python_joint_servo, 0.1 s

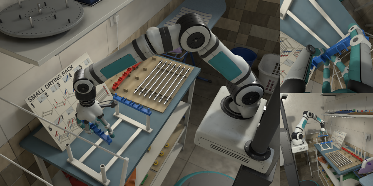R joints -37 37 83 0 60 -41, 551 365 1051, -1 -1 -100, 22 98 -1, 15, tips 0 -17 145, 90 -29 145, 8 12 145, -8 12 145, -89 -29 145. Torso joints 746. Base. Camera -2 918 1921, 38 -64 -67, -86 -51 0
arm.servo_j([-0.639, 0.641, 1.454, -0.003, 1.053, -0.708])
arm.gripper.move(0.015)
arm.move_thumb(0.000, -0.017, 0.145)
arm.move_index(0.090, -0.029, 0.145)
arm.move_middle(0.008, 0.012, 0.145)
arm.move_ring(-0.008, 0.012, 0.145)
arm.move_little(-0.089, -0.029, 0.145)
torso.move(0.746)
base.move(0.000, 0.000, 0.000)

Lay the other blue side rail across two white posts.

arm.servo_j([-0.708, 0.712, 1.359, 0.005, 1.068, -0.731])
arm.gripper.move(0.000)
arm.move_thumb(0.000, 0.008, 0.128)
arm.move_index(0.089, -0.028, 0.145)
arm.move_middle(0.005, -0.008, 0.134)
arm.move_ring(-0.004, -0.009, 0.133)
arm.move_little(-0.090, -0.029, 0.145)
base.move(0.000, 0.000, -0.001)
